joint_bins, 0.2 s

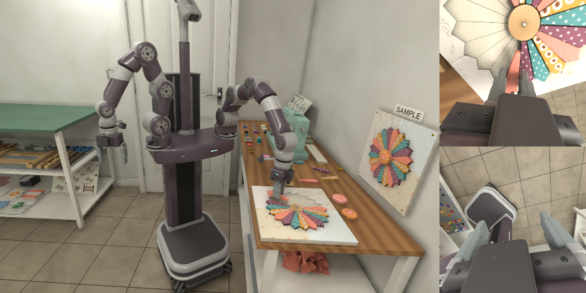R joints 81 -13 25 135 0 32 -48, 94 -394 127, 0 0 -100, -56 -83 0, 94. L joints -2 36 20 78 0 46 27, 523 174 56, 0 0 -100, 42 -91 0, 24. Torso joints 614. Base. Camera 1099 -420 576, -81 44 -38, 47 88 3

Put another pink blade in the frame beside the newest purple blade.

128 128 128 128 128 128 128 255 127 130 128 126 126 128 128 50 128 128 128 128
